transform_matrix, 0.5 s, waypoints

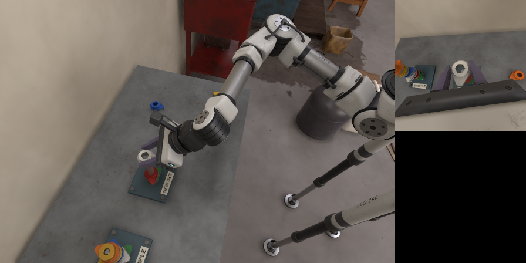R 706 441 192, 61 42 -67, 56 -83 0, 43. Base. Camera 448 601 753, 29 -46 -84, -82 -58 4
matrix: 0.554 0.563 0.614 0.706 0.380 -0.826 0.416 0.441 0.741 0.003 -0.671 0.192; gripper: 0.043
base: 0.000 0.000 0.000

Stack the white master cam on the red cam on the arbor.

matrix: 0.554 0.562 0.614 0.708 0.378 -0.827 0.415 0.440 0.741 0.003 -0.671 0.148; gripper: 0.033
